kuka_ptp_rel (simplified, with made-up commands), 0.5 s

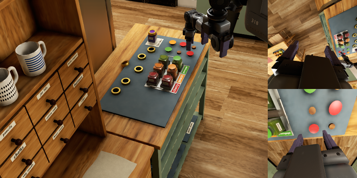R joints -1 5 105 82 -10 -88 -45, -54 -656 97, 1 0 -100, -76 -64 -1, 70. L joints 152 1 -115 115 -38 45 -147, 316 -54 583, 0 0 -100, 0 -100 0, 94. Torso joints 695. Base. Camera 1048 714 1333, -33 -66 -67, -86 51 -8

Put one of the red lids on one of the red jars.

R: PTP_REL {A1 -1.12, A2 1.35, A3 -0.08, A4 -5.84, A5 0.23, A6 4.33, A7 -0.18}
